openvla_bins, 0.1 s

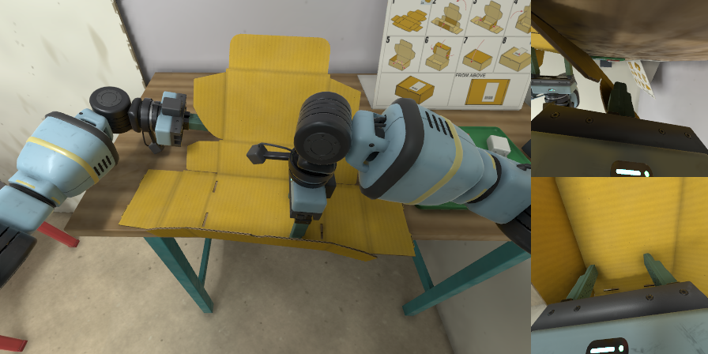R 56 70 484, -9 63 77, 4 -77 64, 82. L -105 -115 562, 97 9 25, -5 -86 51, 0. Base. Head 0 50. Camera 1251, 0 -64 -77

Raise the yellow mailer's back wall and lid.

128 128 128 128 128 128 191 128 133 118 124 130 130 0 128 128 128 128 128
